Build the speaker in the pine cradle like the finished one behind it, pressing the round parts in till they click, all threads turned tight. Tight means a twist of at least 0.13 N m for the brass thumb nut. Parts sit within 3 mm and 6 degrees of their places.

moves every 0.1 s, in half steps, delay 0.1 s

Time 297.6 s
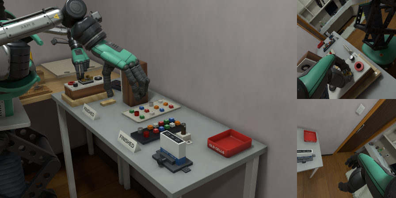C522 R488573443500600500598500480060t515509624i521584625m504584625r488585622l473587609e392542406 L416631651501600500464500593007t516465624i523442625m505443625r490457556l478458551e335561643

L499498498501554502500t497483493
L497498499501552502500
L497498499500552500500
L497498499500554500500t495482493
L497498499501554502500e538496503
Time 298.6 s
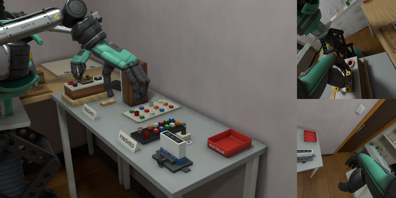C522 R488573444500600500598500480060t515509624i521584625m504584625r488585622l473587609e392542406 L416631650501600500557500582007t519466624i523441625m506446625r490457556l478458551e355563646

L497498499501530502500t490481492m500505497
L497498499501512502500
Lt499481493i498514494m500503498
Lt510485495i498512496m500506497
L498498504t511487496
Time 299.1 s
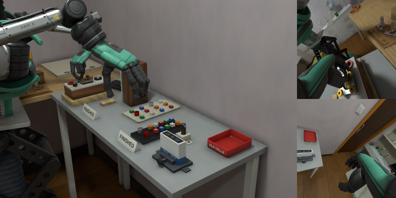C522 R488573443500600500598500480060t515509624i521584625m504584625r488585622l473587609e392542406 L416631650500600500572500570000t506459621i524443625m506448624r490457556l478458551e359563646

L498492504t510492499i499507498m499502499r500501502l500501501
L498486504t508501502i500501499m500495501r500501504l501502505
L498482504t507507503i500498500m500492502r500502508l501503506
L498484504t506509503i500494501m500493501r500501505l500501507
Lt502513502i500490501m500490501
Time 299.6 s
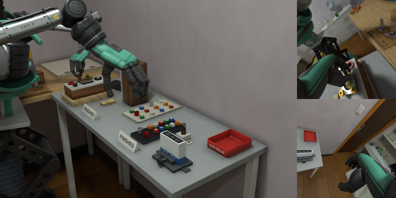C522 R487573443500600500598500480060t515509624i521584625m504584625r488585622l473587609e392542406 L416628650500600500571500570005t515463624i524443625m506443625r490459562l479461556e358562646

L502496499t500509500m500492500r500500502
L502498499
L500498500500490500500r500500502l501500501
L498500501500454500500r500500502e478494500
L498500501500416500500
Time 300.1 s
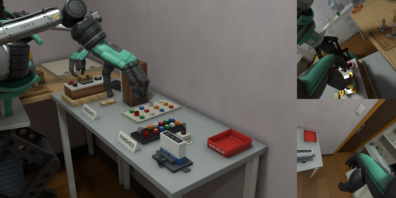C522 R488573443500600500598500480060t515509624i521584625m504584625r488585622l473587609e392542406 L416627650500600500566500575024t515473624i524434626m506434625r490459565l479461560e358562646

L498500501500398500500r500501501
L498500501500396500500
L498498501500396500500
L499498498499394498500
L499498498501394497500
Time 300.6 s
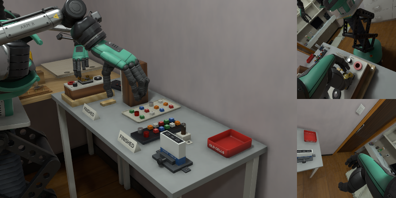C522 R487573443500600500598500480060t515509624i521584625m504584625r488585622l473587609e392542406 L415627651499600500481500598024t515473624i524434626m506434625r490460566l479461560e342561645

L497498499502394499500
L498498497500394500500
L499498498499404498500e425490463
L501498497501442497500
hold
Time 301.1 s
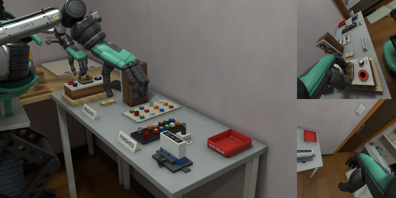C522 R487573443500600500598500480060t515509624i521584625m504584625r488585622l473587609e392543406 L415627651499600500411500546024t515473624i524434626m506434625r490460566l479461560e320558637

hold
hold
hold
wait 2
L498500501
hold
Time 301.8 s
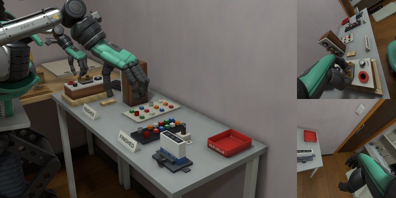C522 R487573443500600500598500480060t515509624i521584625m504584625r488585622l473587609e392543406 L415627650500600500410500543024t515473624i524434626m506434625r490460566l479461560e318558635

hold
L499500498500494500500
L499500498498462501500
L500500500498428501500e463492477
L499498498500418500500
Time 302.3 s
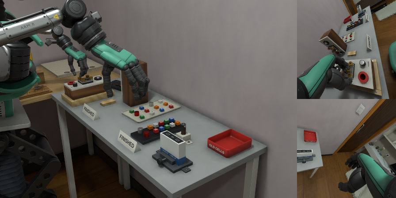C522 R488573444500600500598500480060t515509624i521584625m504584625r488585622l473587609e392543406 L415627650499600500406500533024t515473624i524434626m506434625r490460566l479461560e316557634

L501496497502422499500
L501502497501426502500
L502500499500424500500
L503500501500424500500e505516504
L503498501502418499500
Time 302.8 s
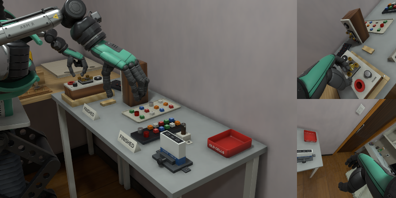C522 R487573443500600500598500480060t515509624i521584625m504584625r488585622l473587609e392542406 L414627650499600499407499463024t515473624i524434626m506434625r490460566l479461560e311554630

L503498501502408499500
L501498502501402502500
L502500503501400502500
L503500501501400502500
L503500501501400502500
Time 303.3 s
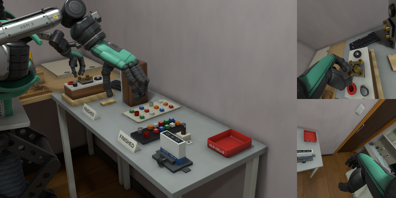C522 R487573443500600500598500480060t515509624i521584625m504584625r488585622l473587609e392542406 L415627650501600499465500406024t515473624i524434626m506434625r490460566l479461560e322559638

L500500500499420503500
L500500500499460503500
hold
hold
hold
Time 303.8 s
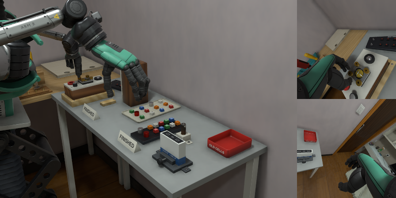C522 R488573443500600500598500480060t515509624i521584625m504584625r488585622l473587609e392542406 L416627650501600500518500402024t515473624i524434626m506434625r490460566l479461560e337561644

L502506503
L503512505
L502516503
L500516500t500498500i500503500m500503500
L498510501t500496500i500506500m500505500
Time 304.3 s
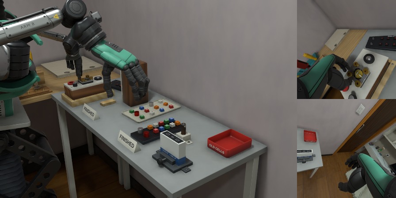C522 R488573443500600500598500480060t515509624i521584625m504584625r488585622l473587609e392542406 L416629650500600500518500402024t515473624i524434626m506434625r490460566l479461560e338562644

Lm500505500
Lt500496500i500506500m500505500
L500500500t500497500i500506500m500505500
Lt500497500i500504500m500505500
Lt500499500i500500499m500500499
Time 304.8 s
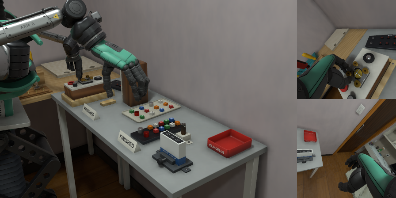C522 R487573443500600500598500480060t515509624i521584625m504584625r488585622l473587609e392542406 L416630651500600500518500402013t515469624i524441626m506440626r490460566l479461560e338562644

Lt500493498i499505498m500503498r500500499l500500499
L500500500500506500500t501485495i498509496m499507496r500500497l500500497
L500500500500544500500t502480493i498513496m499511496
L500500500500586500500m499510496r500500497
L497498499500606500500r500500497l501499498
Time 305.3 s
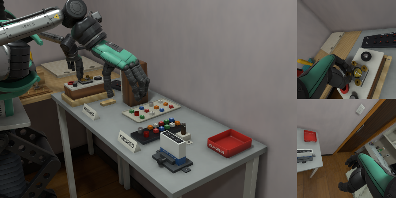C522 R488573443500600500598500480060t515509624i521584625m504584625r488585622l473587609e392542406 L416631651500600499496499400008t516466624i524444625m506442625r490460563l479461557e335561643

L497498499499610498500t500481493i497509496l501499498e402482455
L499500498499606498500i497511496r500500497l501499498
L501500497499602498500t495483493i497513495m501505497r500500497l500500498
L501498497499590498500t492484494i497515494m501504498l500500498e472466480
L501498497499578498500t489486495i497514495r500499497l500500498
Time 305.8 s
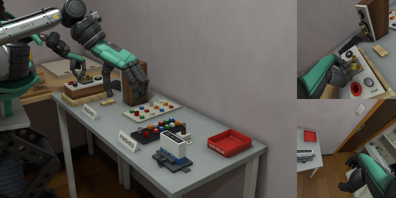C522 R487573444500600500598500480060t515509624i521584625m504584625r488585622l473587609e392543406 L415631651499600500416499445004t524463622i525440626m505447623r491460559l479460554e314557633

L501498497499570498500t486487495i496517493l500500498
L502498499499568498500t484489496i496519493m500502499l500499498
L501498497499568498500t482490495m501501499r499499499
L501498497499570498500t487487494m501499500
L501500497500570500500
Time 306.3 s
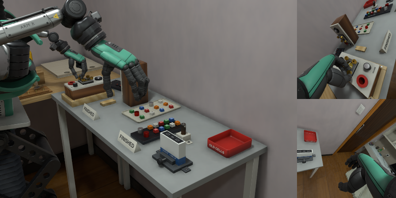C522 R487573444500600500598500480060t515509624i521584625m504584625r488585622l473587609e392542406 L415630652500600500400500505003t513462622i524438627m506449622r490459557l478459552e314553633

L498502494500564500500t506486495i497517494m500503498r500498499
L496502493498558501500t508489497m499504499
L493502497498556501500m499506498
L493504497498554501500t508488496i498514495
L494506499499554503500t507486495m500507497
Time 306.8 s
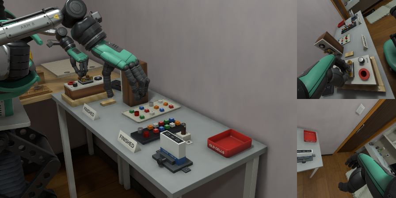C522 R488573443500600500598500480060t515509624i521584625m504584625r488585622l473587609e392542406 L416630651501600500417501556000t509458621i523443626m506448623r490457556l478459551e322557638

L494506499499554503500
L493506500499554503500t505489496i498511497m500504498
L493508500499554503500t504493498i499506498m500501499r500500501
L493510500501556502500t504494498i498506498m500502499r500501502l500500501
L491510501502556503500t504492497
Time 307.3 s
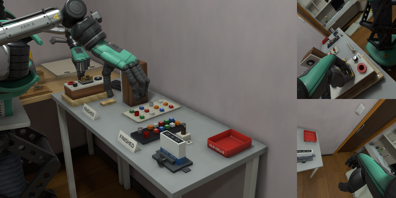C522 R488573443500600500598500480060t515509624i521584625m504584625r488585622l473587609e392542406 L417629651501600500453501588000t513460622i524447625m506449623r490457556l478459551e332561642

L492510503501554504500t503491497i498507497
L492510503501554504500t503489496i499508497m500503499
L493510504502554503500
L493512504502554503500t502487495i499509497m500503498
L493512504502554503500t501486494r500499499e542502506
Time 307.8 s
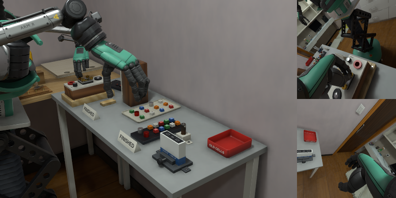C522 R488573443500600500598500480060t515509624i521584625m504584625r488585622l473587609e392542406 L417629650501600499501501600000t516460623i523447625m506451623r490458558l478459552e343564645

L494512506502546503500t501485494i498509496m499503498l500500499
L493512507502526503500t500484493i498509496
Lr499500499
hold
hold
Lt499485494i498509496m500499500
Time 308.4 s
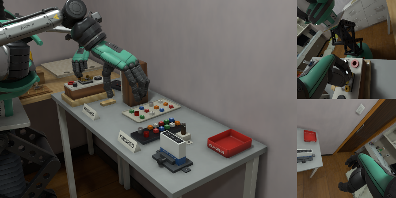C522 R488573443500600500598500480060t515509624i521584625m504584625r488585622l473587609e392542406 L417629650501600499526501596000t518460623i523447625m505454621r489457556l478459551e350565646

L493514507501502502500t498494497i499502498m501493502r500500502l501500501
Lt498506501i500492500m501484504r500501503l501502505
Lt497512501i501487500m501482504r501502508l501502508
Lt498514502i501486501r500501505
L496508505t498516503i501486502
L498494504t499518504i500496501r500500502
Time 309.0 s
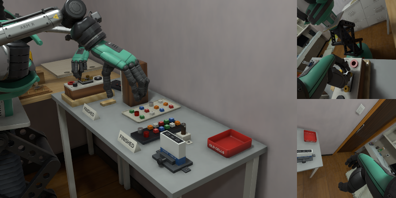C522 R487573443500600500598500480060t515509624i521584625m504584625r488585622l473587609e392542406 L416630650501600499527501596010t515461621i524436625m506436625r490459563l479461558e350565646

L499484506503492501500t500519503i500501500r500500502
L499484503501460502500t501502500
L497492499501426502500t501496499r500500501
L494498499501408502500t500494499r500501501
L496498501500404500500t500496500
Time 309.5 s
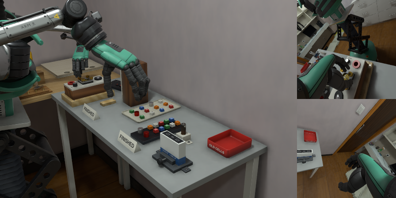C522 R488573444500600500598500480060t515509624i521584625m504584625r488585622l473587609e392542406 L416627651500600500500500600028t515477625i524433625m506434625r490459565l479461560e344563645

L497498499499404498500
L499500498500404500500
L499500498500406500500
L499500498500412500500
L499498498499444498500e458490480
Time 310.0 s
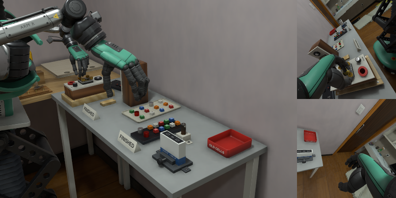C522 R487573443500600500598500480060t515509624i521584625m504584625r488585622l473587609e392542406 L415627651499600500423499564024t515473625i524433625m506434625r490460566l479461560e324557639

L499498498501478497500
hold
L500502500
hold
hold
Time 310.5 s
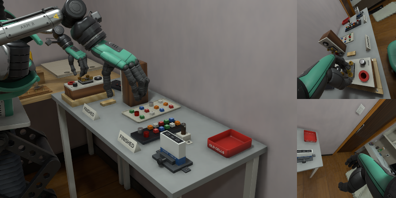C522 R488573443500600500598500480060t515509624i521584625m504584625r488585622l473587609e392542406 L415627651500600500410500543024t515473625i524433625m506434625r490460566l479461560e318556636

L500506500
L500514500
L500520500
L500518500t500497500i500502500m500502500
L500510500t500495500i500504500m500505500
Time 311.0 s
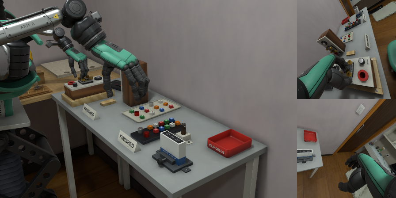C522 R487573443500600500598500480060t515509624i521584625m504584625r488585622l473587609e392542406 L415630651500600500410500543024t515473625i524433625m506434625r490460566l479461560e319556636

Lt500495500i500504500
L502500499t500495500i500505500m500505500
Lt500495500i500505500m500505500
Lt500495500i500505500m500499500
Lt500500499i500505500
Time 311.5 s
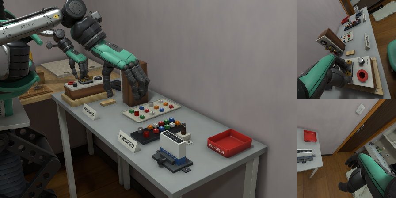C522 R487573443500600500598500480060t515509624i521584625m504584625r488585622l473587609e392542406 L415631651500600500410500543012t515467625i524440625m506440626r490460566l479461560e319557636

Lt500500499i500505500
Lt500492498i499502499m500504499
Lt501482495i498506497m500509497r500499498l500500498
L499500503500504500500t501481495r500500497l501500497
L501498502500520500500t501485495m500506498
